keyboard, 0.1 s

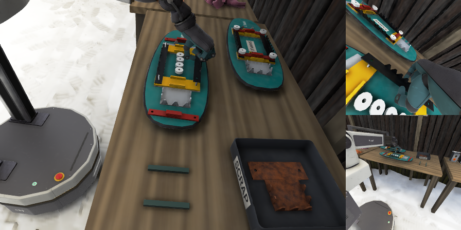R 129 423 645, -1 100 -4, 99 0 -13, 3, tips 18 31 104, 18 64 105, 7 33 71, -8 29 65, -17 31 57. Base. Camera 1338, 8 73 68, 99 -10 0

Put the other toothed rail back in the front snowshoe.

> a1 f1 x3
